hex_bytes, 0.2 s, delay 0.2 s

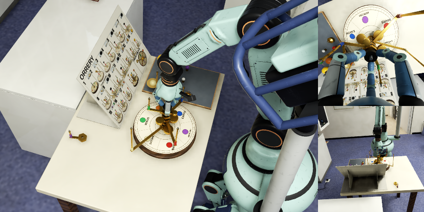R 77 1090 767, 0 100 0, -89 0 -46, 29, tips 0 -23 146, 19 11 146, -19 11 146. Base. Camera 1265, 4 82 58, 100 -4 0

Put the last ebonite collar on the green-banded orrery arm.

801800814800800800E5D800800800800800800800800800800800800
